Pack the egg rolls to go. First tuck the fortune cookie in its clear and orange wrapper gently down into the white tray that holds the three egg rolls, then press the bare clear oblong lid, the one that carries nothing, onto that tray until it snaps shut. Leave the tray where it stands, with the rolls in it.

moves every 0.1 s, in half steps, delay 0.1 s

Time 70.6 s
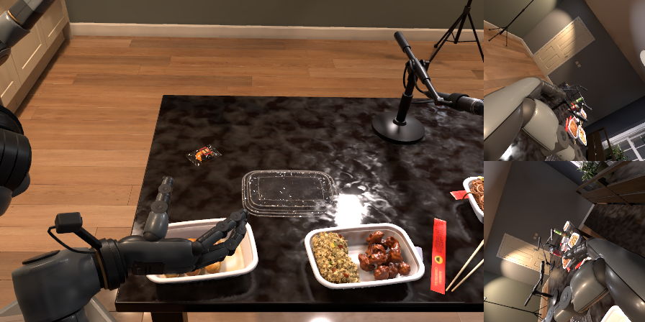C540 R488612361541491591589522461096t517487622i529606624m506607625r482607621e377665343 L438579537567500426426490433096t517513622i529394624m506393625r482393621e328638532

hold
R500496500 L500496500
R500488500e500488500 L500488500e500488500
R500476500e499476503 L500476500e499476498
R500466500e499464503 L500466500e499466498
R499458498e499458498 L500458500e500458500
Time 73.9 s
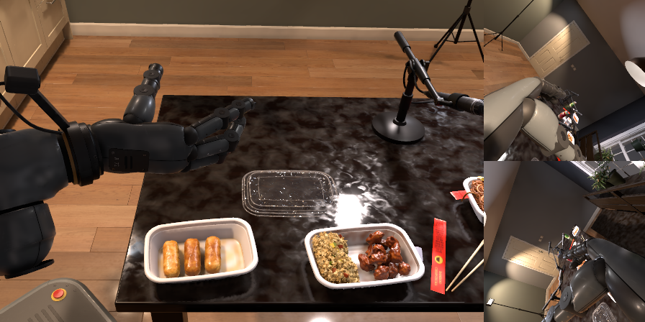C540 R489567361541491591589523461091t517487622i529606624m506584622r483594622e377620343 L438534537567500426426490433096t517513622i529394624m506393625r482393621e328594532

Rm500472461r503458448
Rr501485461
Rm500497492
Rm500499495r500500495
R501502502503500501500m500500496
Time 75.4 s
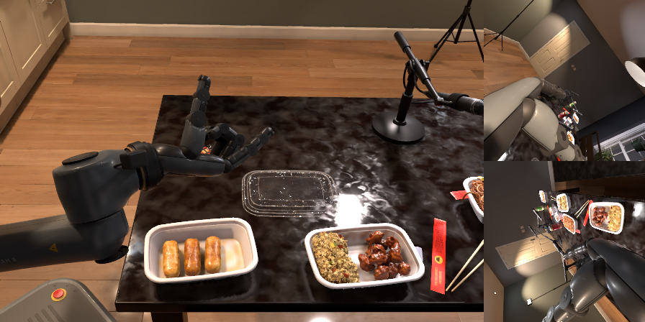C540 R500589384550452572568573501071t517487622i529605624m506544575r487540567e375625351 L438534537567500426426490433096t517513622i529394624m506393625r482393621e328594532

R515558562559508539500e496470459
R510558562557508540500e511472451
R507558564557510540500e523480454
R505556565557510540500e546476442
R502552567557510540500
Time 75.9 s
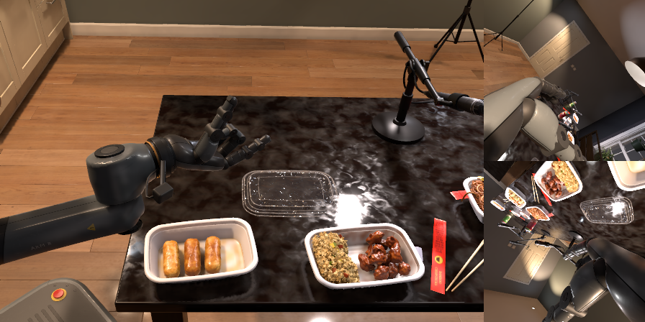C540 R504605401574443536541581542071t517487622i529605624m506544575r487540567e376619342 L438534537567500426426490433096t517513622i529394624m506393625r482393621e328594532

R497556567555512541500
R492558565554514542500
R488556567554514542500
R485552571554514542500 L499500503
R482552573554516542500
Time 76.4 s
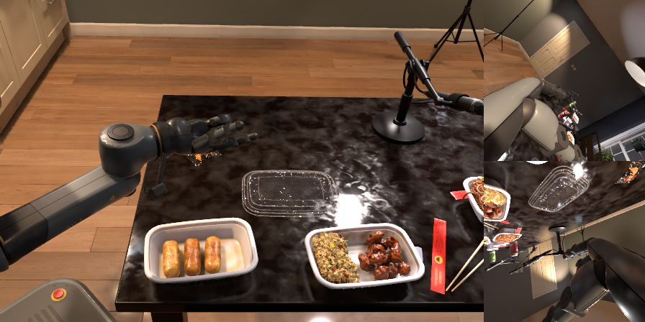C540 R503620418594467500521560577071t517487622i529605624m506544575r487540567e392620336 L439534536567500426426490433096t517513622i529394624m506393625r482393621e328594532

R477554573554516542500
R476554574554518542500e502540572
R474554575552520543500e526530554
R473554573550522544500e537526548
R471556574548524545500e539524552
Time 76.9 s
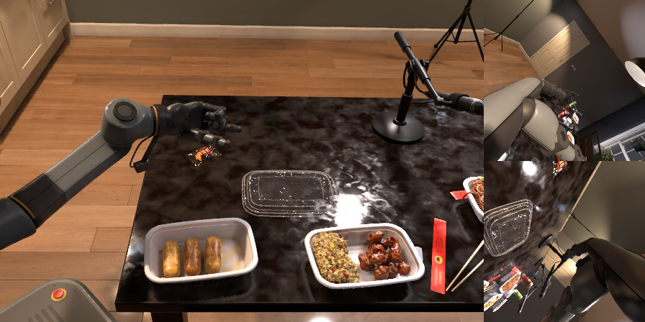C540 R496637438596512476521523595071t517487622i529605624m506544575r487540567e394633356 L438534537567500426426490433096t517513622i529394624m506393625r482393621e328593532

R472556576548526545500e541522555
R472556576546530544500e542520562
R472556576543534543500e542518566
R472556576540538542500e543512572
R473554573538542541500e543508572
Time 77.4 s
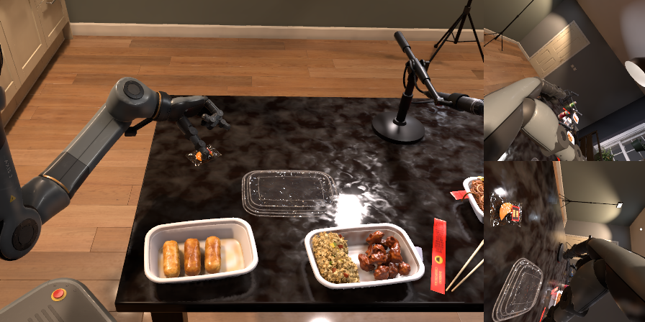C540 R488655459572561467546494589071t517487622i529605624m506544575r487540567e405639372 L438534537567500426426490433096t517513622i529394624m506393625r482393621e328594532

R476548569533542537500e544502570
R476544565528540531500e543498563
R477536555523536526500e539494556
R480530544518534522500e532492548
R483524536514528518500e527492542
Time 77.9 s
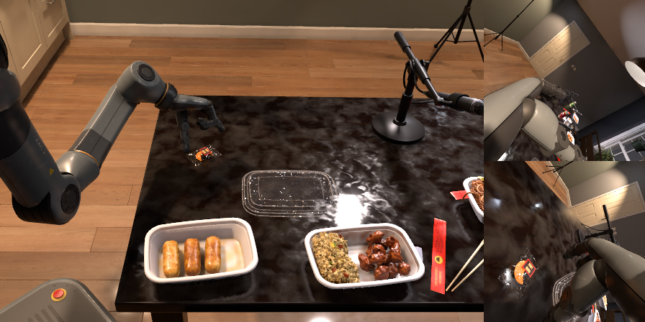C540 R480668476537587466578491562071t517487622i529605624m506544575r487540567e416639391 L439534537567500426426490433096t517513622i529394624m506393625r482393621e328593532

R487518527509522513500e520492533
R492510515505512509500e510496519
hold
hold
R500498500
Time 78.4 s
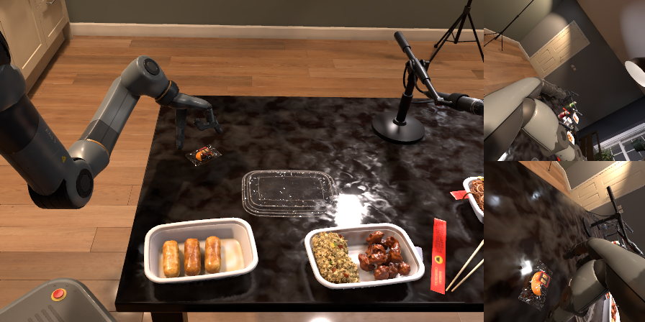C540 R477672481524591467586495551071t517487622i529605624m506544575r487540567e421638398 L438534537567500426426490433096t517513622i529394624m506393625r482393621e328594532

R500504500
R506522503502496499500e518496491
R512542505500492500500e535494484
R510548502500492500500e535494486
R504546500e529494487
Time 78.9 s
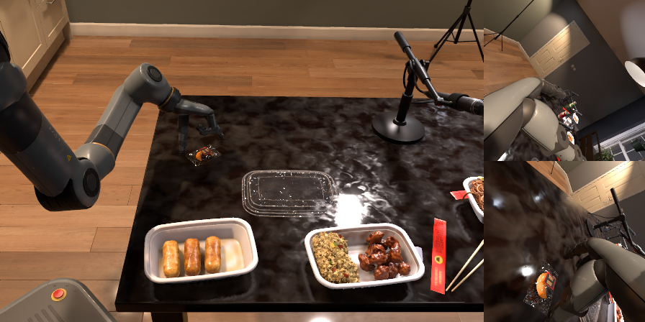C540 R479678482526591468584495554071t517487622i529605624m506544575r487540567e424637397 L438534537567500426426490433096t517513622i529394624m506393625r482393621e328593532

R500534500500498500500e517496493
R500524500500498500500
R500514500
hold
hold
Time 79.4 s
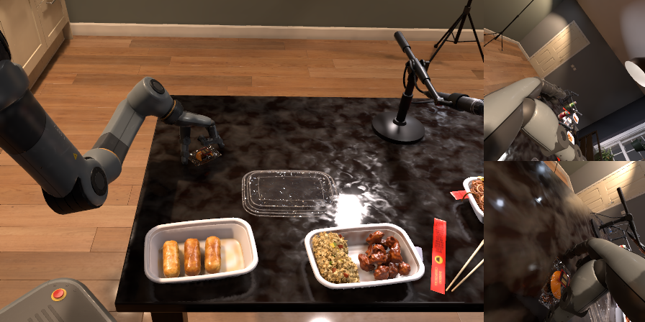C540 R479685482527591468583495555071t517487622i529605624m506544575r487540567e428636395 L438534537567500426426490433096t517513622i529394624m506393625r482393621e328594532

hold
Rt500505502i499490502
Rt500511502i499484502
Ri499485501
Rt500510500i499489499
Rt500511500i500497500
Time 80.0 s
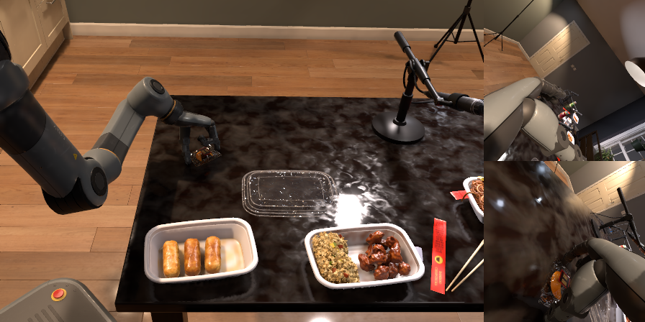C540 R479685482527591468583495555052t517497624i527589625m506544575r487540567e428636395 L438534537567500426426490433096t517513622i529394624m506393625r482393621e328594532

Rt500511500i500495500
Rt500502500i500495500r500500499
Rt500501500i499492499m500500497r500500497
Rt500501500i499493500
R500502500t500503500m500500497r500500497
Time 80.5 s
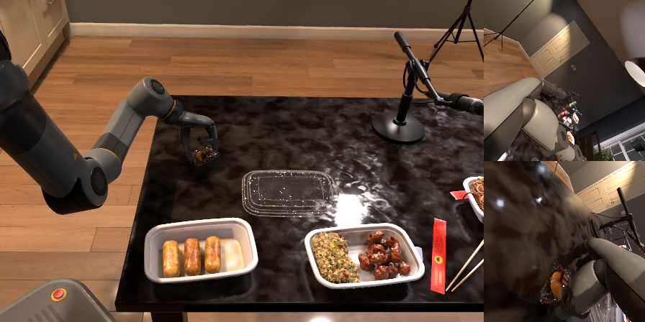C540 R479685482527591468583495555040t517505624i527581625m506544573r487540565e428636395 L438534537567500426426490433096t517513622i529394624m506393625r482393621e328594532

Rt500504500i500496500m500500497r500500497
Rt500504500i500496500m500500497
Rm500500497r500501498
Rm500500499
Rt500502500i500498500m500500501r500501500
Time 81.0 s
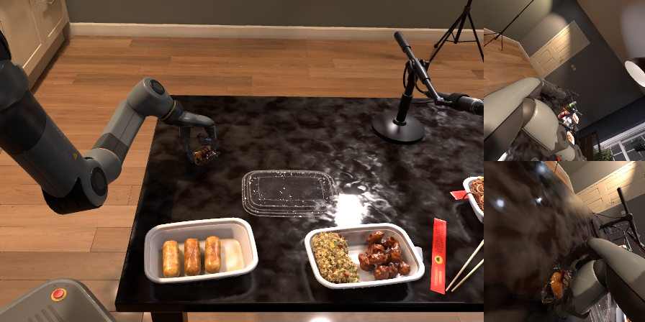C540 R479685482527591469583495555034t517509624i526576625m506544569r487541561e428636395 L438534537567500426426490433096t517513622i529394624m506393625r482393621e328594532

Rr500500501
Rm500500502r500500502
Ri500498500m500500502
Rm500500502r500500502
hold
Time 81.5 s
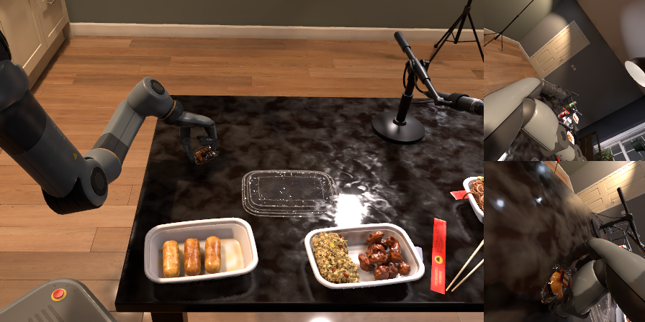C540 R479685482527591469583495555033t517510624i526575625m506544571r487541563e428636395 L438534537567500426426490433096t517513622i529394624m506393625r482393621e328594532

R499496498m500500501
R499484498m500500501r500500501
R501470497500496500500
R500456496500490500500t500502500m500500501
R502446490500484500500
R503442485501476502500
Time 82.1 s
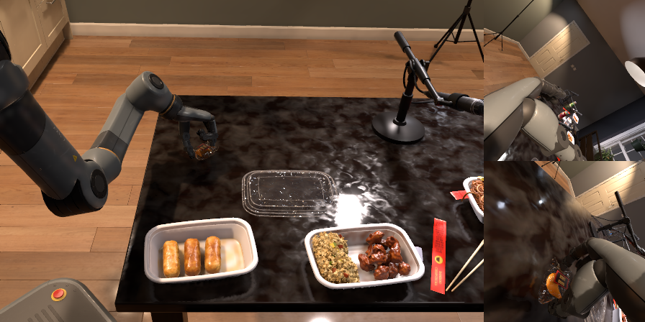C540 R479679481528591470581495558033t517510624i526575625m506544573r487541565e429636393 L438534537567500426426490433096t517513622i529394624m506393625r482393621e328594532

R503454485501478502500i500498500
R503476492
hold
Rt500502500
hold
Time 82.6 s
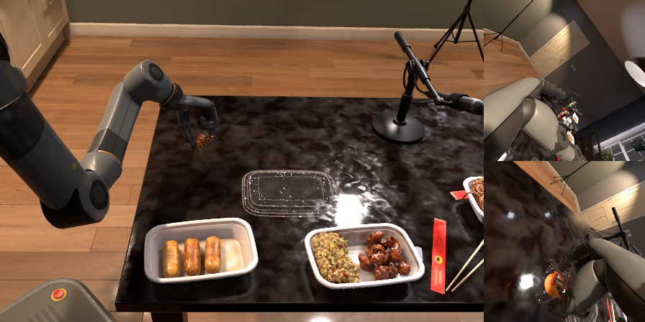C540 R480670479531591474573495568031t517511624i526574625m506544573r487541565e431636387 L439534536567500426426490434096t517513622i529394624m506393625r482393621e329594532

hold
R499500498t500502500i501506500m500500502r500499502
Rt500498500i501510500
Rt500497500
hold
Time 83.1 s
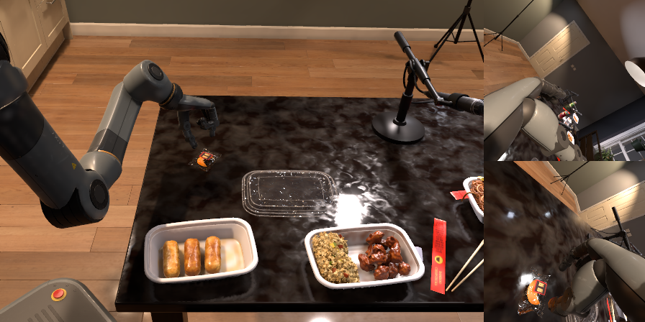C540 R480670479531591474573495568032t517513624i526578625m506544575r487540566e431636387 L438534536567500426426490433096t517513622i529394624m506393625r482393621e328593532

hold
R500506496500492500500t500496500i500504500
R499512494500482500500t500491500i501509500
R498516492500480500500t500486500i501514500
R500514491502480499500t500484499i501515500
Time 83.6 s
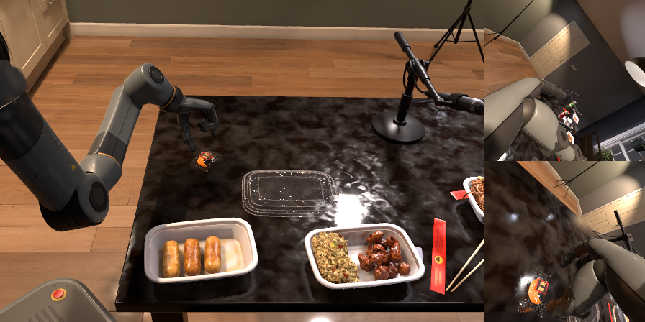C540 R480671478532591476568495573042t517506624i527587625m506544575r487540567e431636384 L438534537567500426426490433096t517513622i529394624m506393625r482393621e328594532

R498514492502480499500t500486498i501514498
R499514494500482500500e515492472
R500508496500490500500
hold
R500500500
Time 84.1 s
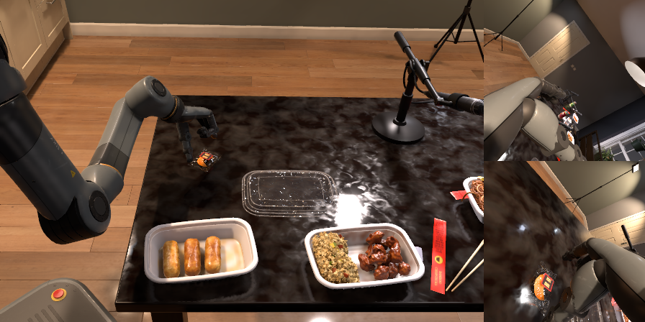C540 R480675477536591481556495583068t517488622i529602625m506544575r487540567e434634377 L438534537567500426426490433096t517513622i529394624m506393625r482393621e329594532

hold
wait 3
R500518500
R500536500
R500540500
R500532500
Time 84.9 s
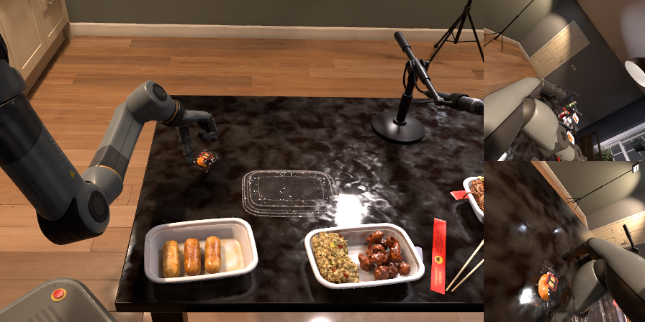C540 R480678477536591481556495583069t517488622i529602625m506544575r487540567e433635377 L438534537567500426426490433096t517513622i529394624m506393625r482393621e328594532

R499526498
R499518498
R500508500
hold
hold
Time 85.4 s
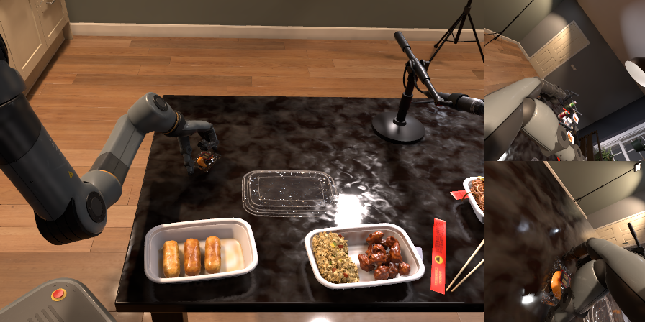C540 R480685477536591481556495583069t517488622i529602625m506544575r487540567e432635377 L438534537567500426426490433096t517513622i529394624m506393625r482393621e328594532

R500500500
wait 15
Rt500507502i500500501
R499502498t500513501i499495500
R499504498t500516501i499489500
Rt500512500i499488500
Rt500510500i499488500
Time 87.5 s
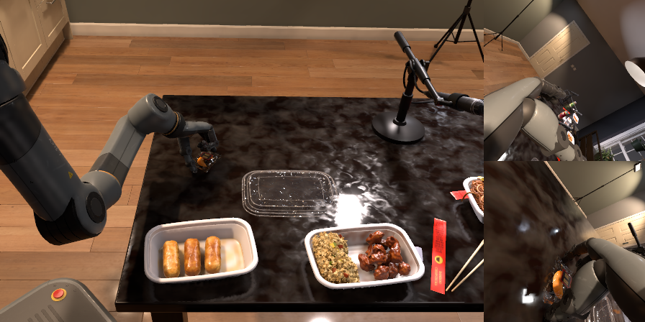C540 R480685476536591481556495583050t517502624i528594625m506544575r487540567e432635377 L438534537567500426426490433096t517513622i529394624m506393625r482393621e328594532

Rt500506500i499495500
Ri499495500
Rt501502500m500500499
Rt501504500i500496500m500500497r500500498
Ri500496500r500500497
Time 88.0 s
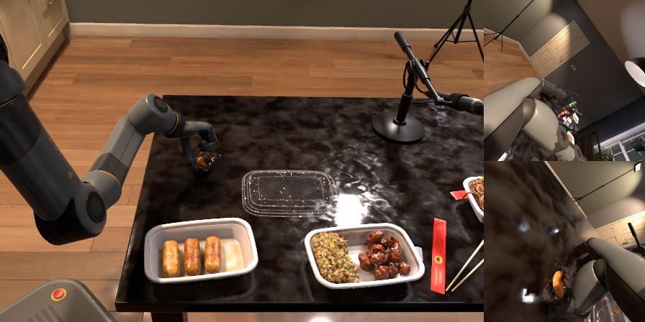C540 R480685477536591482556495583039t517509624i527584625m506544575r487540567e432635377 L438534537567500426426490433096t517513622i529394624m506393625r482393621e328594532

Rt500504500m500500497
Rt500504500i500496500m500500497r500500497
R500500500t500504500m500500497
R500490500r500501498
R499476498500498500500
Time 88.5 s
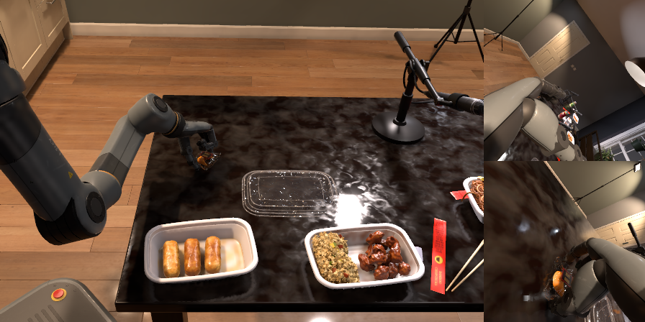C540 R480685477536591482556495583032t517513624i527581625m506544570r487540562e432635377 L438534537567500426426490433096t517513622i529394624m506393625r482393621e328594532

R500460496500492500500m500500501r500501500
R503450492500486500500r500500501
R504444486499478503500m500500502r500500502
R502446483499476503500m500500502
R502468487500484500500r500500502
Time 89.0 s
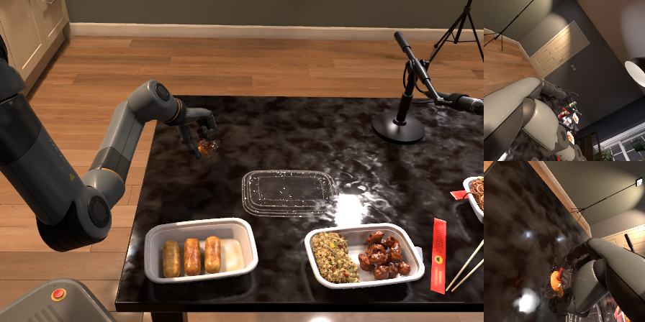C540 R480672475538592486545495589031t517514624i527580625m506544571r487541563e435633372 L438534537567500426426490433096t517513622i529394624m506393625r482393621e329594532

R500490496
R500498500m500500501
hold
Rm500500501
Rr500500501
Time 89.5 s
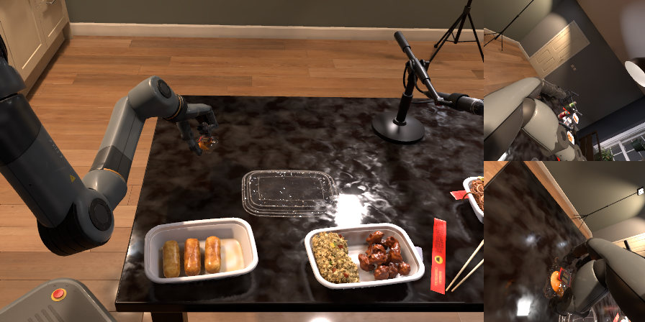C540 R480670474538592488540495591031t517514624i527580625m506544572r487541564e437631369 L438534537567500426426490433096t517513622i529394624m506393625r482393621e329594532

R502500495
R507496471500496500500e507486467
R515494442501490502500
R521494421501486502500
R524492408501484502500
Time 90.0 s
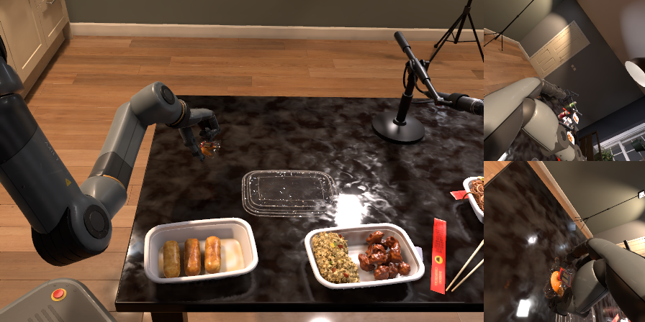C540 R483669465538592490536495593031t517514624i527580625m506544573r487541565e438628362 L438534537567500426426490433096t517513622i529394624m506393625r482393621e328593532

R523492402501484502500
R525494401500484500500m500500501
R525496401500482500500
R525496401501482502500
R526498400501484502500
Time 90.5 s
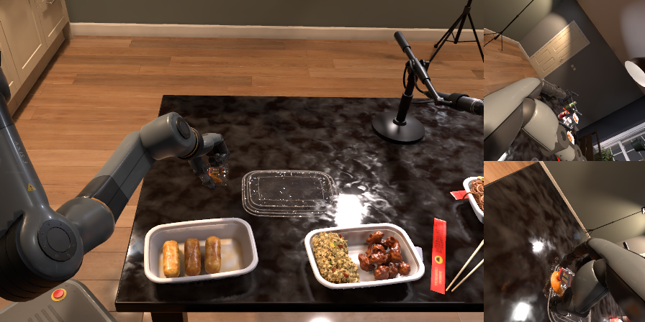C540 R490667438539592497520494598031t517514624i527580625m506544574r487541565e438609335 L438534537567500426426490434096t517513622i529394624m506393625r482393621e329594532

R526500400498484501500
R525502401498484501500
R525504406500484500500
R522506414500486500500
R519506424500488500500
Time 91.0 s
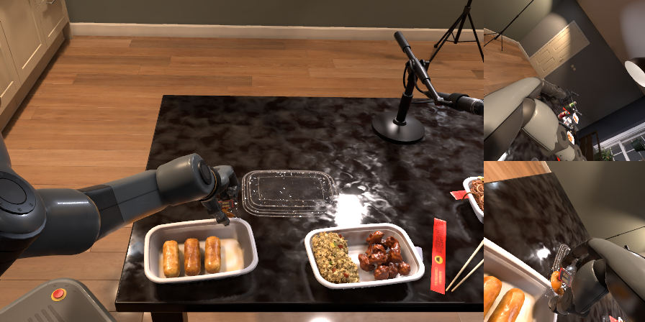C540 R497667411538592504504494600031t517514624i527580625m506544574r487541565e439580321 L438534537567500426426490433096t517513622i529394624m506393625r482393621e328594532

R518508436500490500500
R516508449498490501500
R507506471
hold
hold
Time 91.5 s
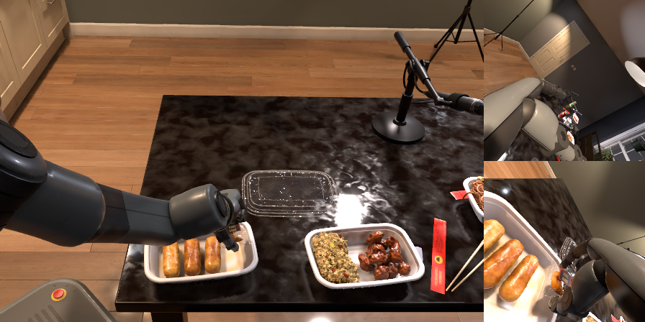C540 R500669398537592507496495600031t517514624i527580625m506544574r487541565e443565322 L439534537567500426426490433096t517513622i529394624m506393625r482393621e328594532

R500498500
hold
hold
R503524501
R505548502500498500500
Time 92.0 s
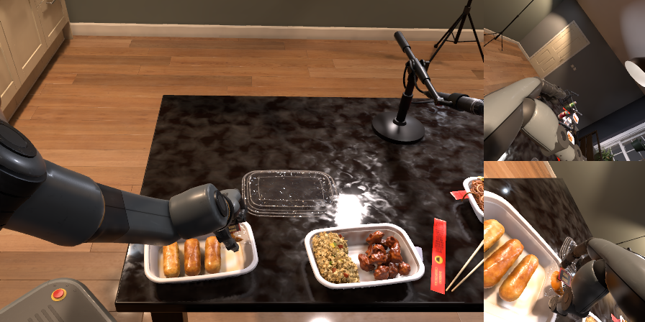C540 R500669398538592506496495600031t517514624i527580625m506544574r487541565e443565322 L438534537567500426426490433096t517513622i529394624m506393625r482393621e328594532

R505550502
R503544501
R500534500
R498524501
R498512501t500497500i500502500
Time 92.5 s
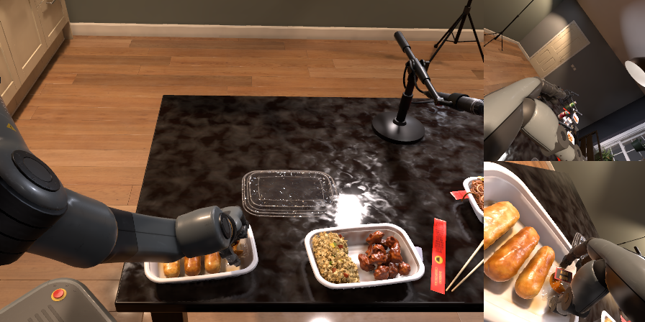C540 R501681399537592506495495600031t517514624i527580625m506544574r487541565e444575324 L439534537567500426426490433096t517513622i529394624m506393625r482393621e328593532

Rt500491500i501508500m500500501r500499501
Rt500487500i501512500
Rt500489500
hold
hold
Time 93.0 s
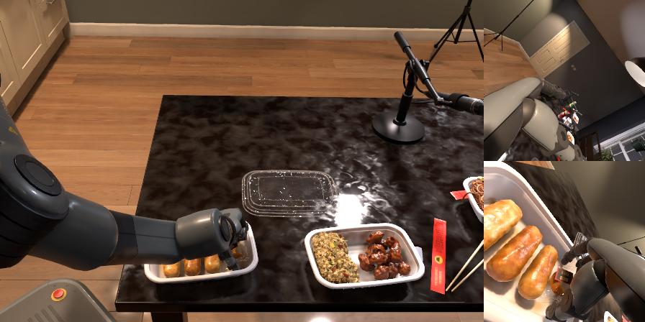C540 R501682399537592506495495600049t517502624i528591625m506544575r487540566e444577324 L439534537567500426426490433096t517513622i529394624m506393625r482393621e328594532

hold
hold
Rt500499500
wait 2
R499480498
R502456499
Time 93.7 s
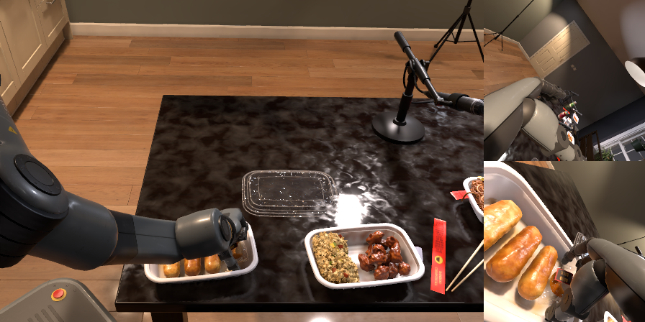C540 R501682399537592506495495600050t517501624i528592625m506544575r487540566e444577324 L438534537567500426426490433096t517513622i529394624m506393625r482393621e328594532

R506438506
R513432520
R529444546502502499500
R545460569501504497500
R555480578499506498500
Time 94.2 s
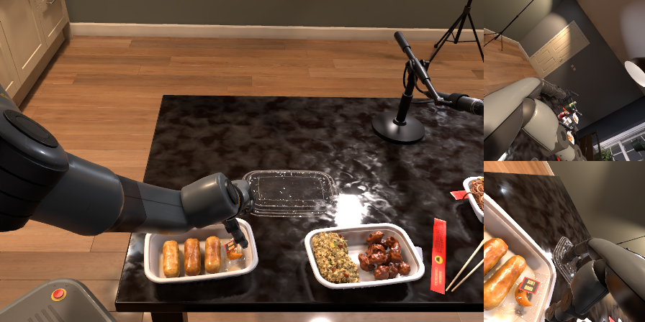C540 R506666406538592507496494600051t517500624i528592625m506544575r487540566e447565325 L438534536567500426426490433096t517513622i529394624m506393625r482393621e329594532

R555496578499506498500
R555504579500506496500e542550541 Le500500500
R557510583500506496500e540560547
R556514586e537568553
R556516586501504497500e534570561
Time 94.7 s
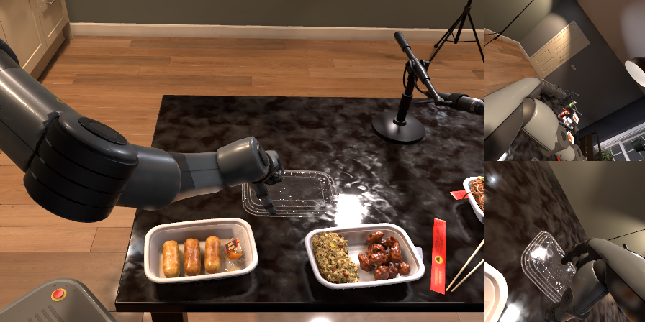C540 R522666428541591504502495600051t517500624i528592625m506544575r487540566e460575337 L438534536567500426426490433096t517513622i529394624m506393625r482393621e328593532

R551520579498506496500
R546520571
R538522559501504497500
R531520549
R519516528501502497500
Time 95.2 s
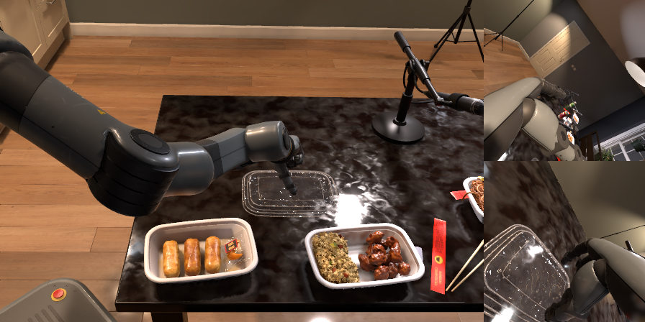C540 R535671447542591501506496600051t517500624i528592625m506544575r487540566e468591354 L439534537567500426426490433096t517513622i529394624m506393625r482393621e328593532

R507506510
hold
hold
hold
hold
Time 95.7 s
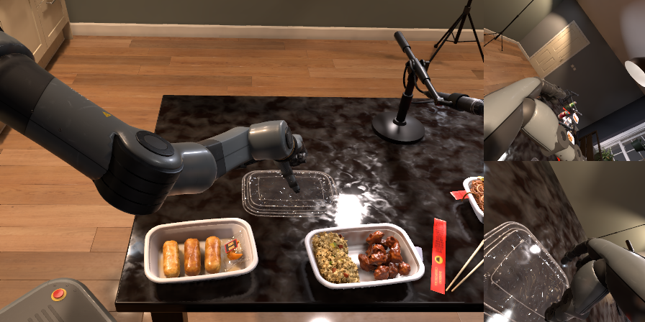C540 R537673449543590501507495600051t517500624i528592625m506544575r487540566e468594358 L439534537567500426426490433096t517513622i529394624m506393625r482393621e328593532

Ri500501500
Rt500494500i501509498m500502508r500500503
Rt500480496i502522492m500516527r500504519
Rt500471489i503531486m500554539r498535545
Rt500472485i503527484m500576525r494571541
Rt500481486i502517488m500570503r493584515
hold
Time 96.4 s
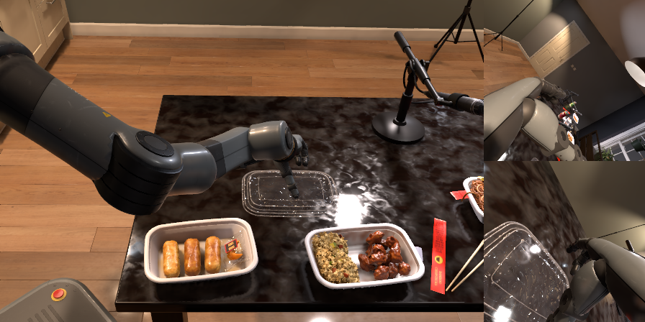C540 R537673449543590501507495600096t517473615i531623612m506592616r485571612e468595358 L439534537567500426426490434096t517513622i529394624m506393625r482393621e328593532

hold
Rt499482489r499508495
hold
hold
hold
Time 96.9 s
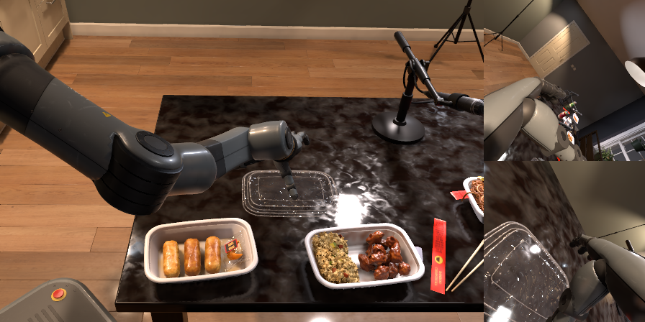C540 R537673449543590501507495600096t517464607i532630606m506631607r479631604e468595358 L439534537567500426426490433096t517513622i529394624m506393625r482393621e328593532

hold
R500520500
R500542500
R500546500
R500538500
R499528498
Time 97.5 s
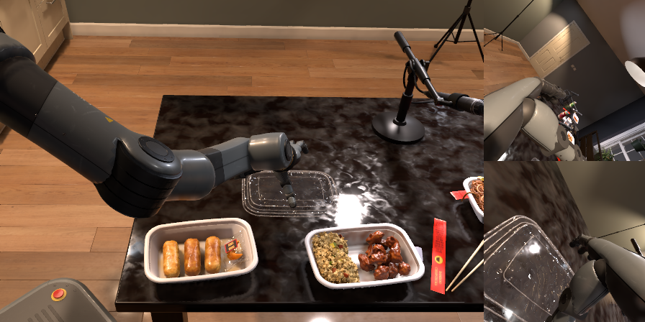C540 R537681449543590501507495600096t517464607i532630606m506631607r479631604e467598361 L439534537567500426426490433096t517513622i529394624m506393625r482393621e328593532

R499520498
hold
R500502500
hold
R500500500
R500500500t500503502i500497503m500498503r500496503
Rt499506506i499492507m500492507r501491507
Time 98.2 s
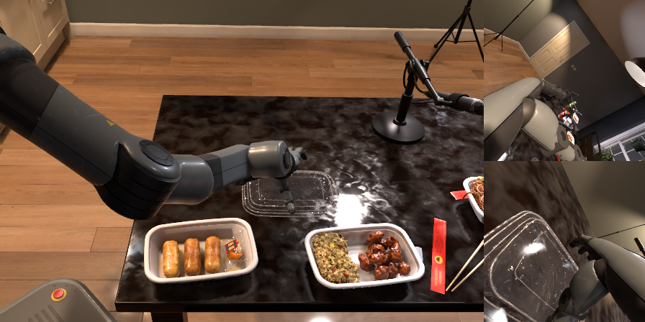C540 R537684449543590501507495600096t517464607i532630606m506631607r479631604e467601362 L439534537567500426426490433096t517513622i529394624m506393625r482393621e328593532

R500502500t500512509i499488510m500488510r501488510
Rt500512508i499488509m500487509r501488509
Rt500511506i499488508m500488508r501488508
Rt500499500i499495503m500494504r501494504
Rt500499499i500497500m500502498r500498501
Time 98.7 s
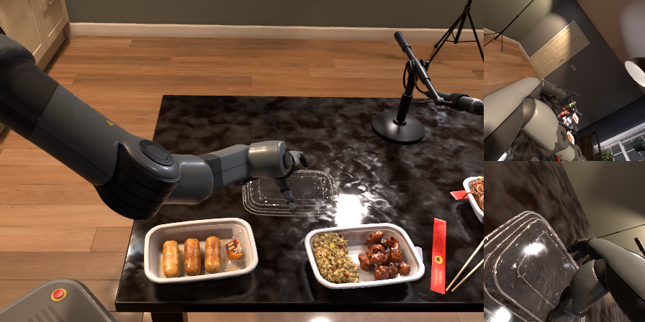C540 R537684449544590501507495600096t517474615i530618617m506615620r481614617e467601362 L438534537567500426426490433096t517513622i529394624m506393625r482393621e328593532

R501502497t500501500i500498500
R499494498t500501500i500495503m500500499r500499501
R500484500t500502502i499492505m500497502r500497502
R499472498r500496502
R496462497t500504502m500498502
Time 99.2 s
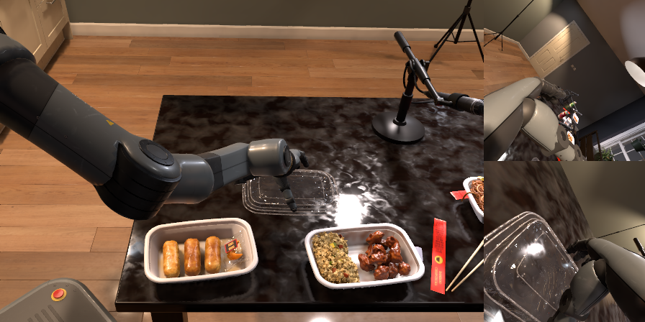C540 R537682449543590501507495600096t517475616i530617618m506615619r482611619e467600362 L439534537567500426426490433096t517513622i529394624m506393625r482393621e328593532

R492458493t500506502m500498501
R491460491t500507503
R494474492t500509504i500493503r500499501
Rt501510504i500492504m500498501
hold
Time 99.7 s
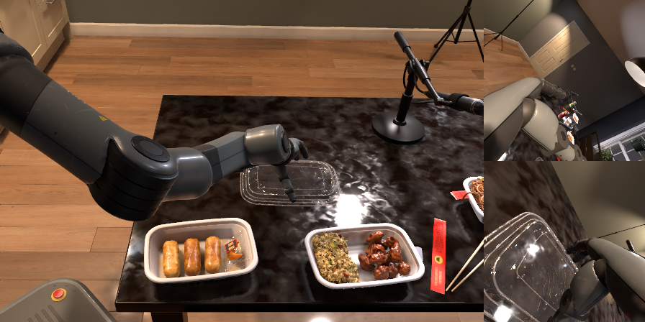C540 R535673447544590501507495600096t516476617i530616618m506613621r482609620e467595356 L438534536567500426426490434096t517513622i529394624m506393625r482393621e328593532

Rt501511504i499490503
R497498499t501511504i499488505m500498501r500499501
R485482485500498500500
R469466467500496500500
R452466448501494502500
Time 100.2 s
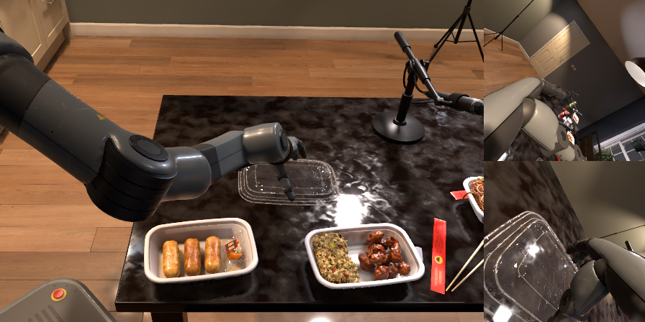C540 R533671445544590502506495600096t516477617i530617618m506611622r482608621e467593354 L439534537567500426426490433096t517513622i529394624m506393625r482393621e328593532

R440472434501494502500
R432480427501494502500
R427488426501494502500
R426494424500492500500
R426498424500492500500
